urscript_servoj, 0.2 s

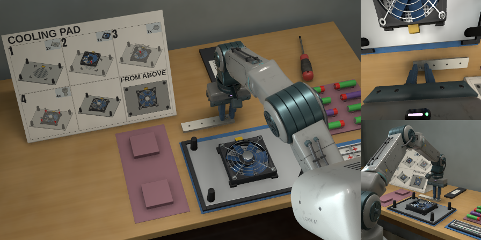R joints -37 55 -17 68 16 60 1, 632 300 24, 0 -1 -100, -31 95 -1, 18. Torso joints 453. Base. Camera -353 355 1181, 64 5 -77, 7 -100 -1
servoj([-0.6431, 0.9516, -0.2971, 1.1855, 0.2726, 1.0453, 0.0149])
rq_move(214)
set_torso([0.453])
set_base([0.000, 0.000, 0.0000])

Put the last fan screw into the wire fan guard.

servoj([-0.6432, 0.9525, -0.2970, 1.1844, 0.2725, 1.0458, 0.0150])
rq_move(254)
set_base([0.000, 0.000, -0.0002])
